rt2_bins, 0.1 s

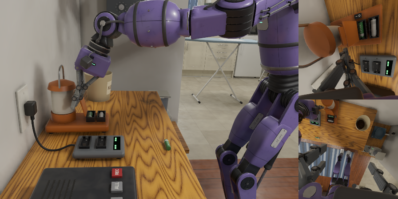R 576 8 477, 0 0 -100, 0 -100 0, 128. L 773 298 119, 41 1 -91, -91 -3 -41, 0. Camera 643 1056 386, -12 -94 -32, -99 11 5

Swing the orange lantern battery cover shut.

0 128 128 128 128 128 128 0 128 126 126 129 127 128 255
